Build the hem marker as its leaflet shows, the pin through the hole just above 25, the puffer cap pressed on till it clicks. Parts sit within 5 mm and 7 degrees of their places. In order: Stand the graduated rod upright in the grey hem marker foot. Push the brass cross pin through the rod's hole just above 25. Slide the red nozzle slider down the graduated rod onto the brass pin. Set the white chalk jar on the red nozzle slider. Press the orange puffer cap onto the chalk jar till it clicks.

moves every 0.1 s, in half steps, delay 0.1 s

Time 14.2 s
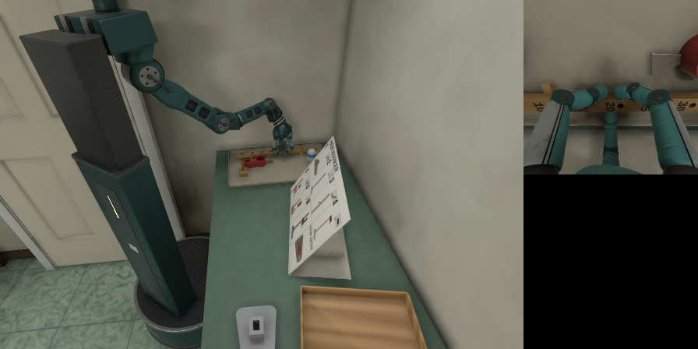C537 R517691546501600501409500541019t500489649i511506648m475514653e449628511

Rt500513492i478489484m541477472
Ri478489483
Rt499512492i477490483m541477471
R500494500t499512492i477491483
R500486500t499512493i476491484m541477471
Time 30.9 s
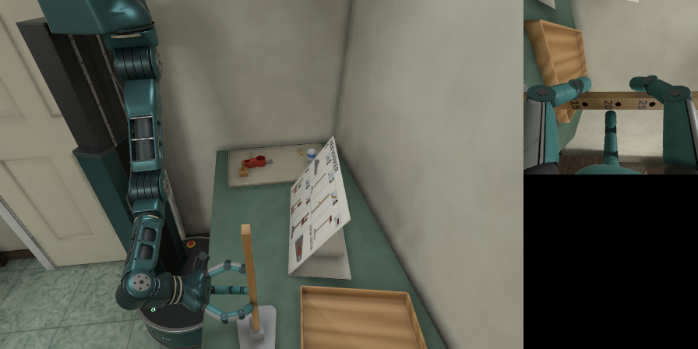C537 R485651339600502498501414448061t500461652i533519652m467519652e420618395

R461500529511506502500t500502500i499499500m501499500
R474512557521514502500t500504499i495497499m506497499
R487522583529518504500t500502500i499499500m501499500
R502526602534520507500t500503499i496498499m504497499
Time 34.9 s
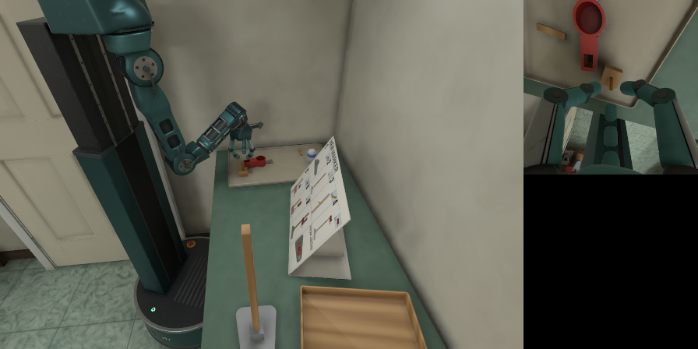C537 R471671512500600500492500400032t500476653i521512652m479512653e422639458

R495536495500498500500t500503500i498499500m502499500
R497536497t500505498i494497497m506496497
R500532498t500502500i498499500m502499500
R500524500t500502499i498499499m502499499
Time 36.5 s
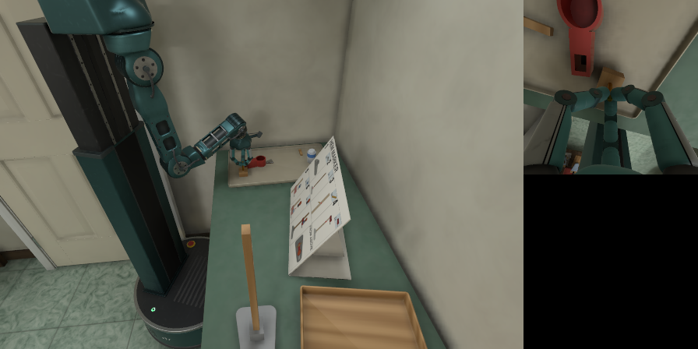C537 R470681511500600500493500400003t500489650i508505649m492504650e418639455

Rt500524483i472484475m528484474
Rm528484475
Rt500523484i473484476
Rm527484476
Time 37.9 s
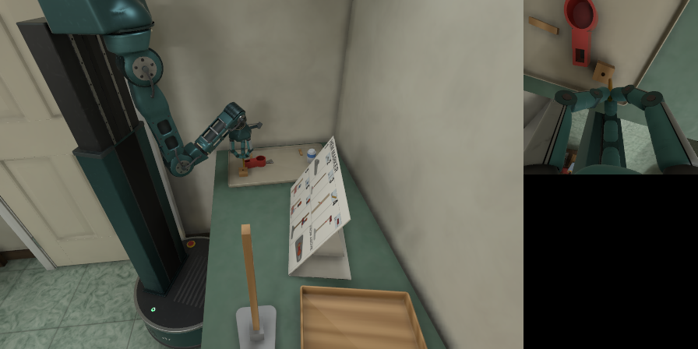C537 R472668506503600500496500400001t500490650i507504649m493504649e420639456

R530490393494478475500
R529492389494478473500
R527490390494480471500
R525490388493482469500
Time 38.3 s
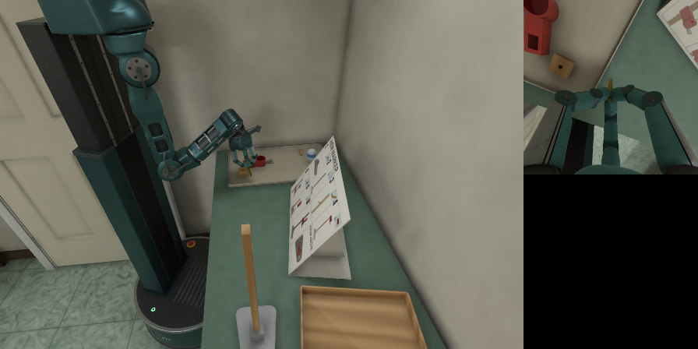C537 R479666484522598499511497401001t500490650i507504649m493504649e413639451

R524488386493486467500
R522488387491490467500
R522486387491494467500
R518486387488498466500
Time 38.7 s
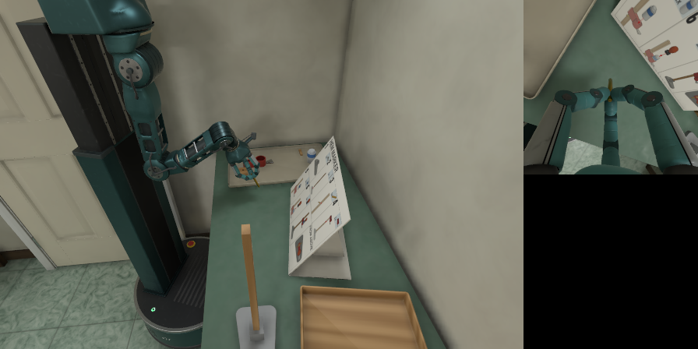C537 R484663461543590498519489402001t500490650i507504649m493504649e405639451

R516484386486502466500
R512486387486504466500
R510484385484504465500
R503484385480504465500
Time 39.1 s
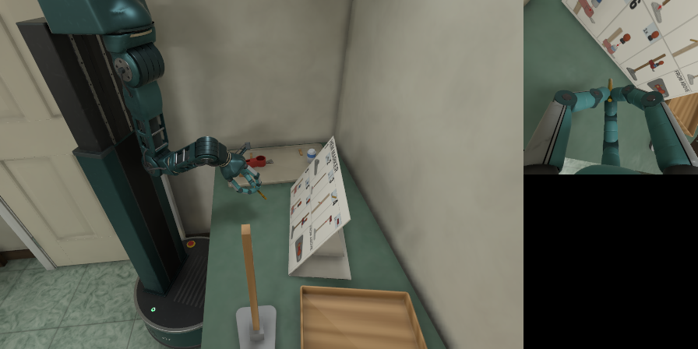C537 R487659438564577492514478404001t500490650i507504649m493504649e402639457

R497482384478504466500
R491480385476502466500
R485478387472500465500
R481476387466498466500
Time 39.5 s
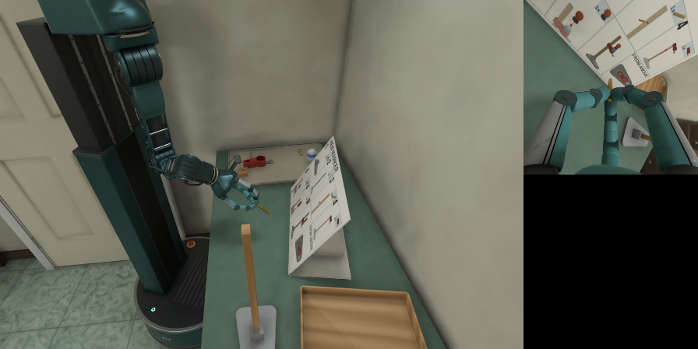C537 R487655415580557481506461408001t500490650i507504649m493504649e406639460

R476476389462496467500
R472476391460492468500
R468476392457488471500
R466478391454486475500
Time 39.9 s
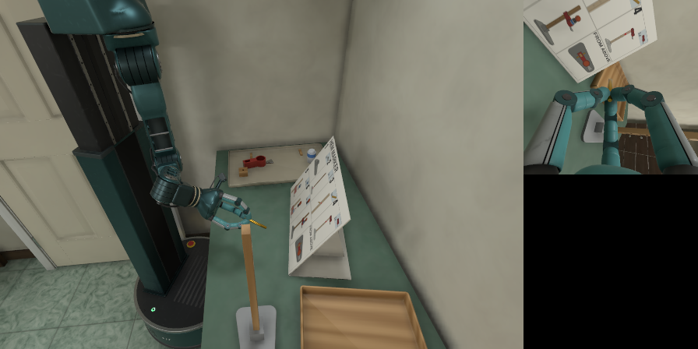C537 R482649392592530474498438421001t500490650i507504649m493504649e411639455

R463478389452484478500
R462480392451484482500
R460482392450482486500
R460482392451482490500
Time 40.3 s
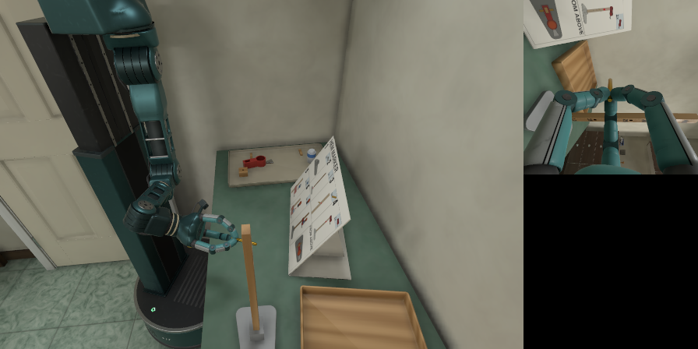C537 R474644370597508479495416446001t500490650i507504649m493504649e414639439

R460480392451480492500
R460478392452478496500
R459476396453476500500
R458474403453478502500
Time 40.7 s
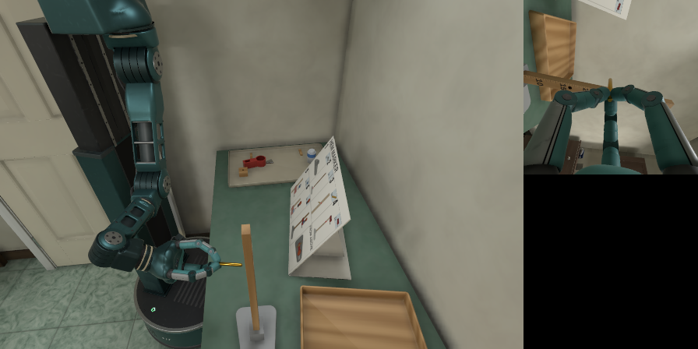C537 R466640348600498494496403477001t500490650i507504649m493504649e411632416

R468478427464482504500
R477484452476488503500
R489490478488494503500
hold
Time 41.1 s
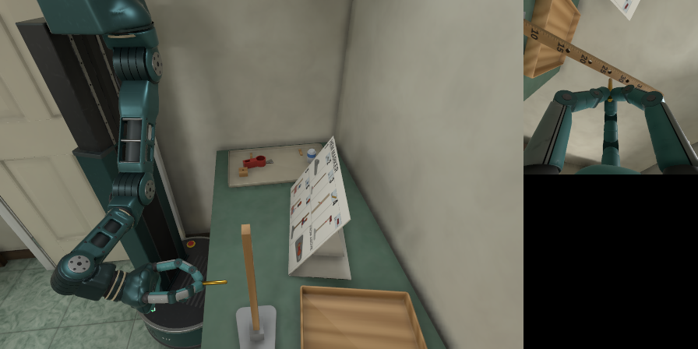C537 R460636334600499506499400499001t500490650i507504649m493504649e408620397

hold
Rt500523484i474483477m526484477
R502502502i474483477m526484477
R511502502i474483477m526484477
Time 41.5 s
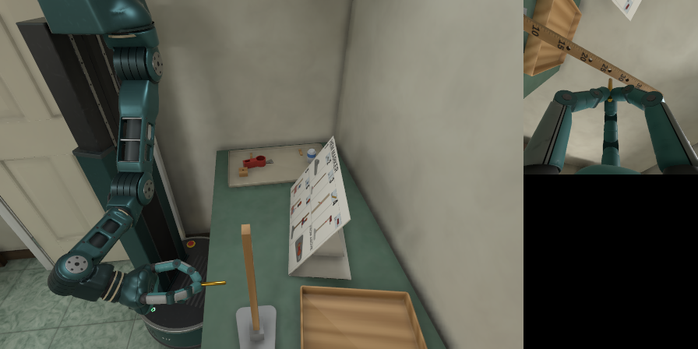C537 R460635334600500506500400500001t500490650i507504649m493504649e408619396

R523500501i474483477m526484477
R535498502498500502500i474483477m526484477
R544500505i474483477m526484477
R540500504500500502500i474483477m526484477
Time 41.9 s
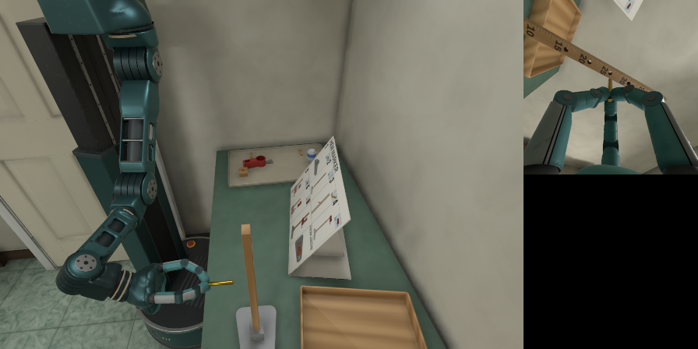C537 R465636334600501506501400500001t500490650i507504649m493504649e410620396

R531500501500500502500i474483477m526484477
R516498500i474483477m526484477
Ri474483477m526484477
Ri474483477m526484477
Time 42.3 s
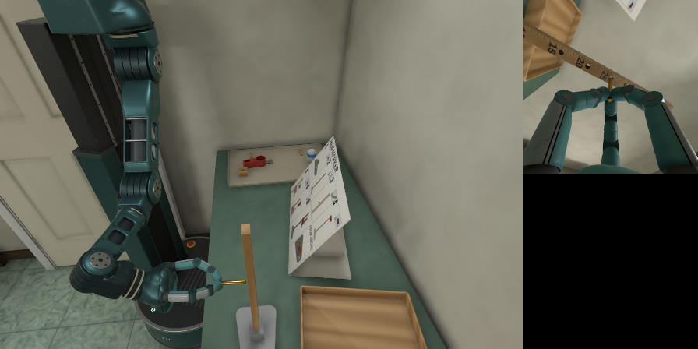C537 R470636335600502506502400500001t500490650i507504649m493504649e413620397

Ri474483477m526484477
R500500500i474483477m526484477
R502500500i474483477m526484477
R506500499i474483477m526484477
R510498500i474483477m526484477
R512498499i474483477m526484477
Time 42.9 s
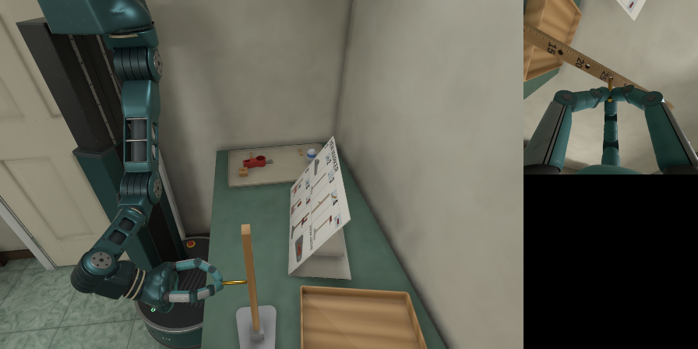C537 R471636335600502506502400500001t500490650i507504649m493504649e413620397

R513500501i474483477m526484477
R513500501i474483477m526484477
Ri474483477m526484477
Ri474483477m526484477
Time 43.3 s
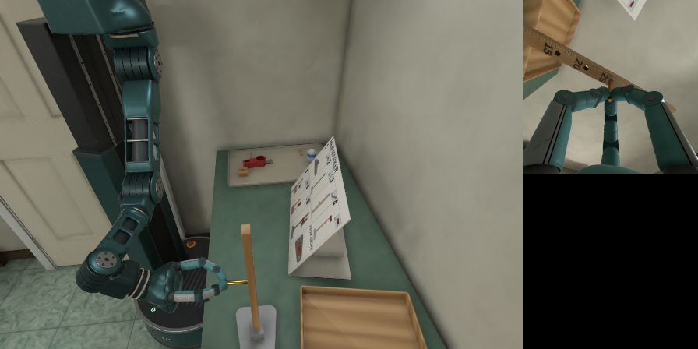C537 R474635335600502506502400500001t500490650i507504649m493504649e414620397

R500500500i474483477m526484477
Ri474483477m526484477
Ri474483477m526484477
R504500501i474483477m526484477
R511500502500502500500i474483476m526484477
R519500502i474483476m526484477
R523500503i474483476m526484477
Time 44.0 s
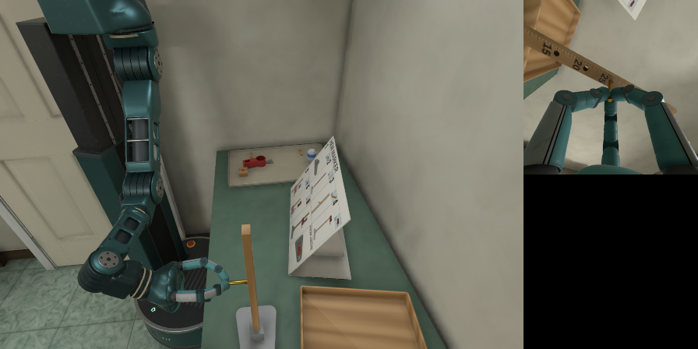C537 R475636335600502506502400500001t500490650i507504649m493504649e415621397

R527500502i474483477m526484477
R527500502i474483477m526484477
R525500501i474483476m526484477
R519500502i474483476m526484477
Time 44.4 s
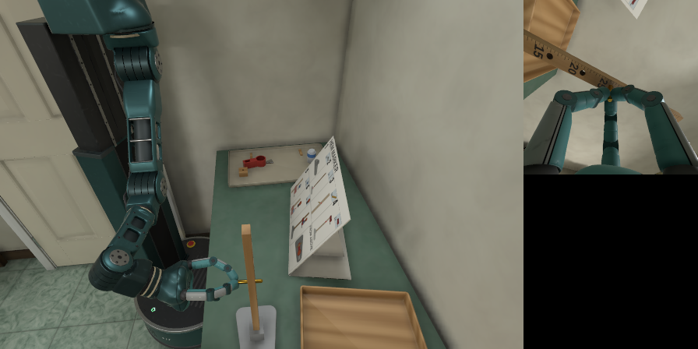C537 R480636335600502505502400500001t500490650i507504649m493504649e417621398

R513500501i474483476m526484477
Ri474483476m526484477
R500500500i474483477
Ri474483477
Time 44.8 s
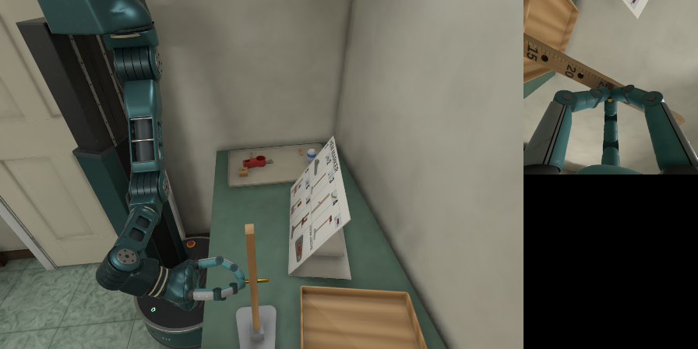C537 R483636335600502505502400500001t500490650i507504649m493504649e418621398

Rt500518488i480486483m521487484
Rt500506497i492495496m508495496
Rt500499500i501500500m499500500
Rt500499500
Rt500499499i501501499m499501499
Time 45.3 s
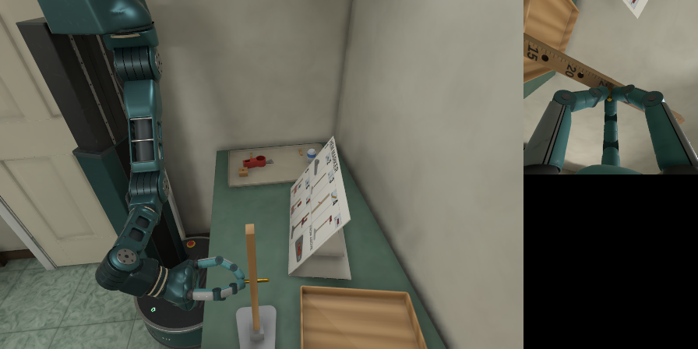C537 R482636335600502505502400500005t500488650i509505650m492505650e418621398

Rt500498499i501501499m499501499
Rt500494500i506503500m494504500
Rt500492501i509505502m491505502
Rt500493502i508505503m491505503
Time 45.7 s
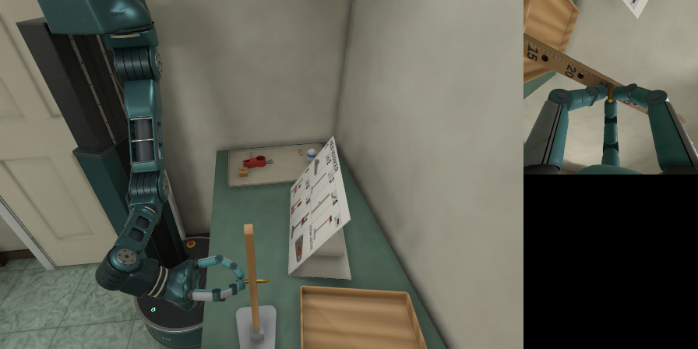C537 R482636335600502505502400500012t500484650i512507649m489507649e418621398

Rt500496502
R500500500i503502502
Rt500499501
hold
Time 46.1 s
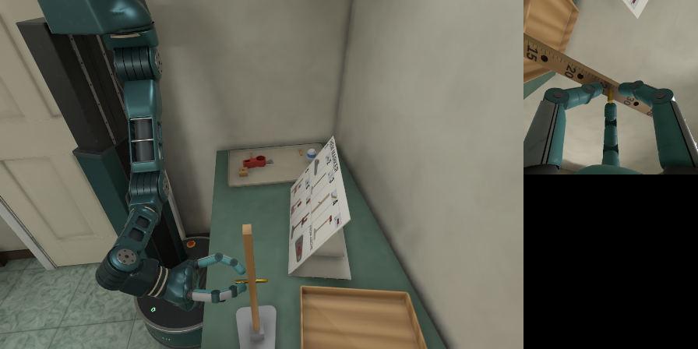C537 R482636335600502505502400500027t500478652i519511652m481511652e418621398

hold
hold
hold
hold
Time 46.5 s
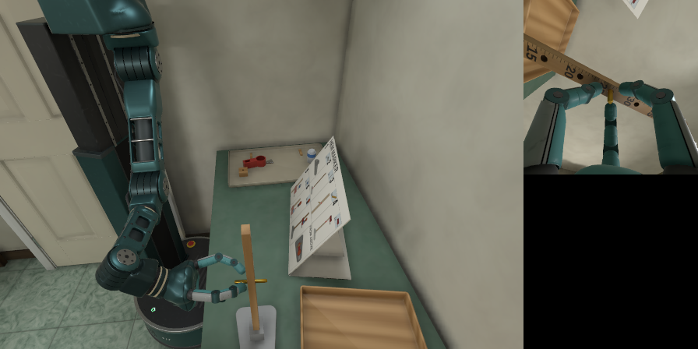C537 R482636335600502505502400500028t500478652i519511652m481511652e418621398

R496500501t500499500i501501500m499501501
R490500500t500498500i502501500m498501501
R479500498
R467500499t500498500i502501500m497501500
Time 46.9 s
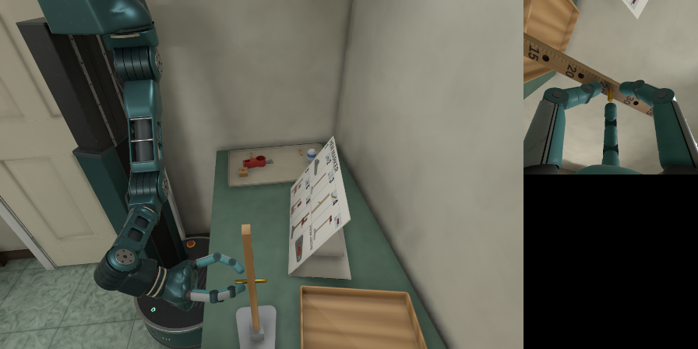C537 R481636335600502505502400500030t500476652i520512652m480511653e418621398

R455498510494496501500
R451498527486490503500t500498500i502501500m497501500
R459502554477480507500t500497500i503502500m497502500
R472506580467470509500
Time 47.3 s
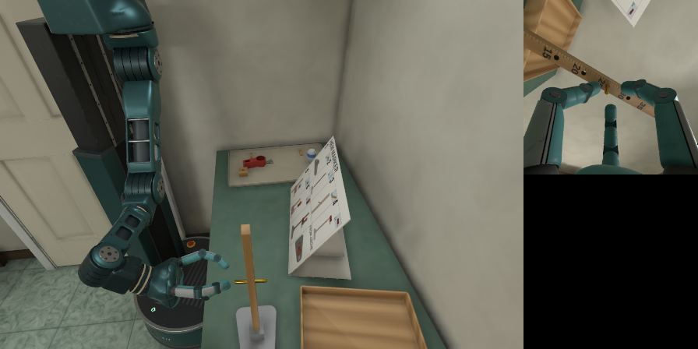C537 R472636339599504509503400506035t500474652i522513652m478513653e414622399

R495512597463462510500t500496500i504502500m496502500
R514516603465458510500i502501500m498501500
R529518604470456511500t500496500i503502500m497502500
R536522601472456510500
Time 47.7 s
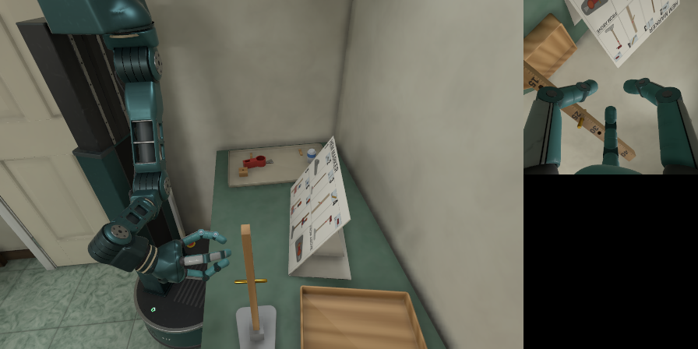C537 R472638359593516533505405531043t500470652i525515652m474515653e415628408

R540522600473456508500t500497500i503502500m497502500
R542524599475454508500
R541524602477454507500t500497500i503502500m497502500
R539524602477454507500
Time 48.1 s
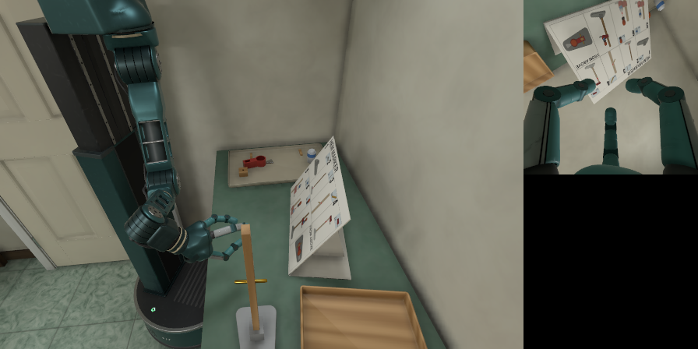C537 R479644380577530556498413550049t500467652i528516652m472516653e420632417

R537524602477454505500t500497500i502501500m498501500
R532524601479452505500i502501500m498501500
R529524604478452503500t500498500i502501500m498501500
R527524605478450503500t500498500i502501500m498501500
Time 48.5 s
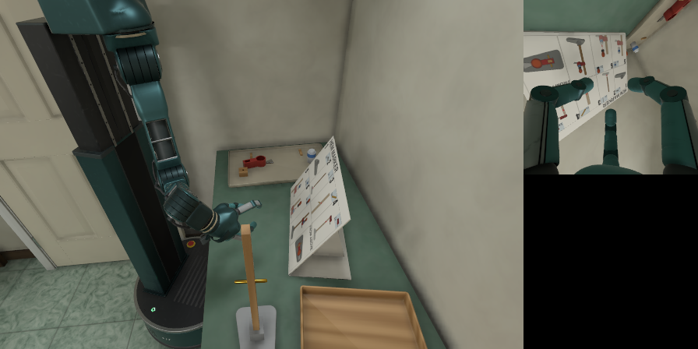C537 R486649402554543572483422560055t500464652i531518653m469518653e424635425

R523524605478450501500t500498500i502501500m498501500
R520524608478448501500t500498500i502501500m498501500
R514524610477448499500t500498500i502501500m498501500
R509524608479446498500t500498500i502501500m498501500
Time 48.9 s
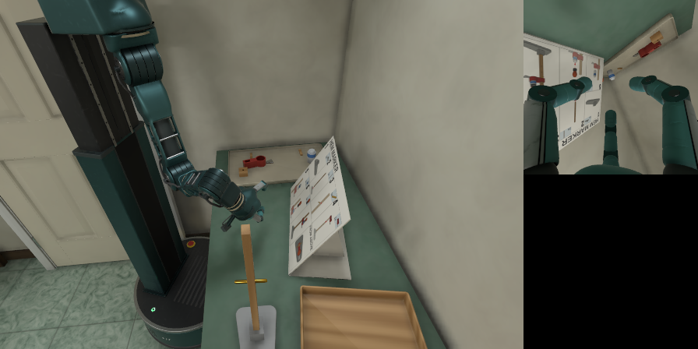C537 R490654424526556579461432562060t500462653i533519653m467519653e427636434

R506524609479446496500t500497500i503501500m498501500
R506524609478446495500m498501500
R504524610480446492500t500497500i503502500m497502500
R500524613482446492500i502501500
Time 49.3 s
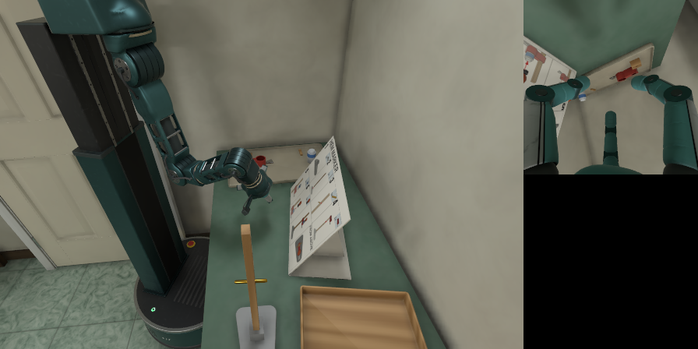C537 R490660447497568573437442552065t500459653i535520653m465520653e428638442

R498524613483446489500t500498500i502501500m497502500
R498524613483448487500t500498500i502501500
R500524611485450487500
R500524611485452487500
